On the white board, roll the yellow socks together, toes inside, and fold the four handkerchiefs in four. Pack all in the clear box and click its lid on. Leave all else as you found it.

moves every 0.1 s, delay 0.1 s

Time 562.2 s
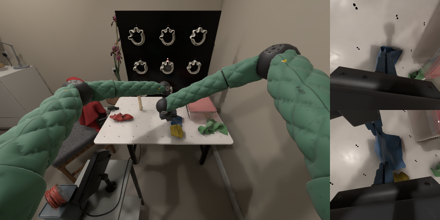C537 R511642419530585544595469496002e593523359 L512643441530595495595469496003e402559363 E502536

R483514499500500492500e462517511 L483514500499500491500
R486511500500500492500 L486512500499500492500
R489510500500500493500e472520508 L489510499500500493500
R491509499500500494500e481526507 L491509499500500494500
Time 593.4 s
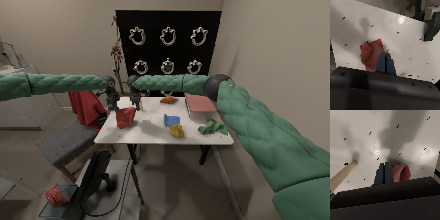C537 R453624431500600500502500400002e562547366 L411624430500600500498500600002e345533327 E502536

R516459508 L513460508
R517463509 L514462510
R518467509500501500500 L515466511e519489516
R522470512 L518470512
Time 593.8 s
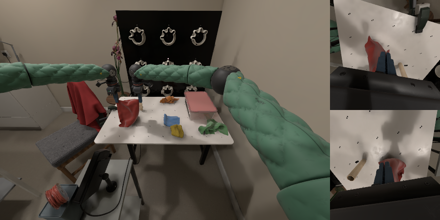C537 R459609435500600500501500400002e566540366 L416609435501600500499500600002e349527330 E502536

R525472514 L522473514
R529475516 L526475517
R531476518 L529475519
R531478518 L529477518
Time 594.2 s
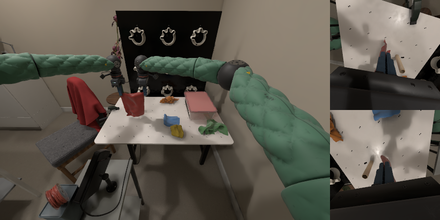C537 R470598442500600500500500400002e572535365 L427598442500600499499501600002e358523336 E502536

R529480518 L527480517
R522486513 L521486512
R515490508 L515490508
R507494503 L506494503
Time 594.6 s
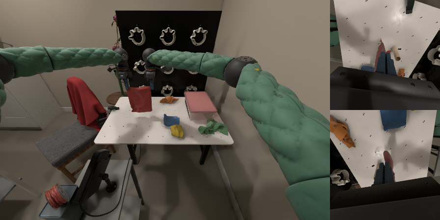C537 R479592448500600500500500400002e575533364 L435592448500600499499501600002e365521342 E502536

hold
hold
L502498499
hold
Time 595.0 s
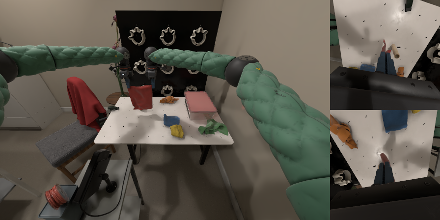C537 R480591449500600500500500400002e576533364 L435592448501600500499500600002e366521342 E502536

L502498499
hold
R501499498
hold
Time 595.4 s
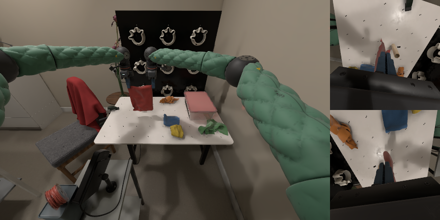C537 R480591449500600500500500400002e576533364 L436592449500600500499500600002e366521342 E502536

hold
hold
hold
hold
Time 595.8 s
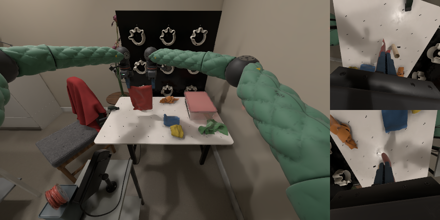C537 R480592449500600500500500400002e576533364 L436592449500600500499500600002e366521342 E502536

hold
hold
hold
hold
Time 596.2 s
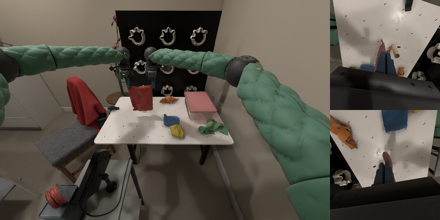C537 R480592449500600500500500400002e576533364 L436592449500600500499500600002e366521342 E502536

hold
hold
hold
hold
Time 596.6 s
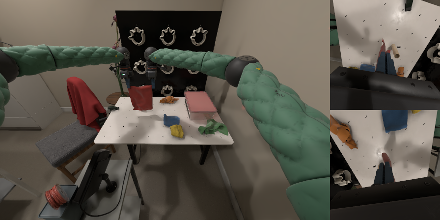C537 R480592449500600500500500400002e576533364 L436592449500600500499500600002e366521342 E502536

hold
hold
hold
hold
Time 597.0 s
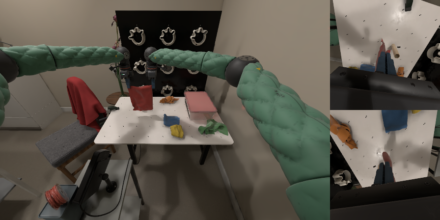C537 R480592449500600500500500400002e576533364 L436592449500600500499500600002e366521342 E502536

hold
hold
hold
hold
